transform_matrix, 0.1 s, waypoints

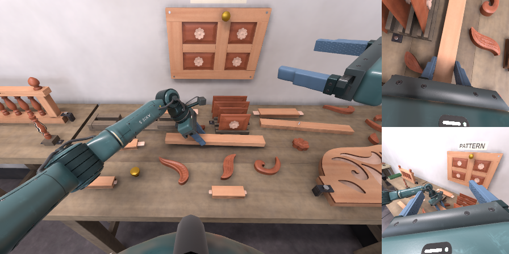R 418 -206 394, 79 60 -13, 61 -77 19, 110. L 566 -43 40, -1 -57 -82, -100 4 -1, 42. Base. Head 0 42. Camera 113 0 503, 74 0 -67, 0 -100 0
right matrix: -0.017 0.611 0.792 0.418 0.227 -0.769 0.598 -0.206 0.974 0.190 -0.125 0.394; gripper: 0.110
left matrix: -0.033 -0.999 -0.015 0.566 -0.824 0.035 -0.566 -0.043 0.566 -0.007 -0.824 0.040; gripper: 0.042
base: 0.000 0.000 0.000
head: 0.000 0.733

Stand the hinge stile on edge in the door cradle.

right matrix: -0.018 0.610 0.792 0.418 0.227 -0.769 0.598 -0.206 0.974 0.191 -0.125 0.394
left matrix: -0.030 -0.999 -0.015 0.478 -0.821 0.033 -0.570 -0.026 0.571 -0.005 -0.821 0.149; gripper: 0.032
head: 0.001 0.731
